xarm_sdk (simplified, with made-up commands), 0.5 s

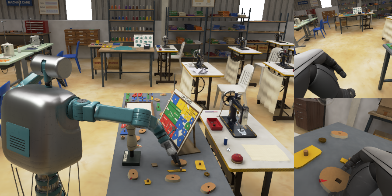R 386 -654 15, 27 -38 -88, -80 -60 1, 35, tips 15 13 124, 15 81 125, 6 44 71. L 538 371 283, 45 -34 -82, -64 -76 -3, 18, tips 15 -24 124, 15 -70 125, 7 -43 74. Base. Camera -835 -1121 854, 83 46 -33, 49 -87 1
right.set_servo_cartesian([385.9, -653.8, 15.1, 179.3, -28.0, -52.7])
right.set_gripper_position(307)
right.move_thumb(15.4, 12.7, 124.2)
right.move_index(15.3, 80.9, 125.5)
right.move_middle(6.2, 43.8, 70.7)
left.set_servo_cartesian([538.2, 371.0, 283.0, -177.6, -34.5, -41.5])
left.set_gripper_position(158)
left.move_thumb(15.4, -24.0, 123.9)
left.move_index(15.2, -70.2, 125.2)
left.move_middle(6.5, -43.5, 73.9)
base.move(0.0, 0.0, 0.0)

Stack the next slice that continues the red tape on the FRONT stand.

right.set_servo_cartesian([385.9, -653.8, 26.6, 179.3, -28.0, -52.7])
right.set_gripper_position(175)
right.move_thumb(15.4, 25.6, 123.1)
right.move_index(16.3, 68.0, 124.4)
right.move_middle(6.2, 43.9, 64.8)
left.move_index(15.1, -70.1, 125.2)
left.move_middle(6.5, -43.6, 74.1)
base.move(0.0, 0.1, 0.0)
